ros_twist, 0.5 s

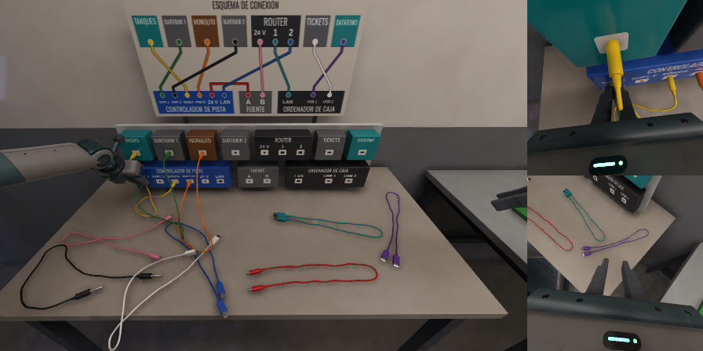R 506 -551 247, 47 33 -82, 57 -82 0, 30. L 811 469 69, 57 0 -82, 0 -100 0, 14. Base. Head 0 36. Camera 134 -2 589, 81 0 -59, 0 -100 0

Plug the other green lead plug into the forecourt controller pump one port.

right_twist: {linear: {x: 0.000, y: 0.000, z: 0.000}, angular: {x: 0.00, y: 0.00, z: 0.00}}
right_gripper: {position: 0.030}
left_twist: {linear: {x: -0.010, y: 0.001, z: -0.004}, angular: {x: 0.00, y: 0.00, z: -0.01}}
left_gripper: {position: 0.025}
cmd_vel: {linear: {x: 0.001, y: 0.000}, angular: {z: -0.002}}
head: {pan: 0.00, tilt: 0.00}
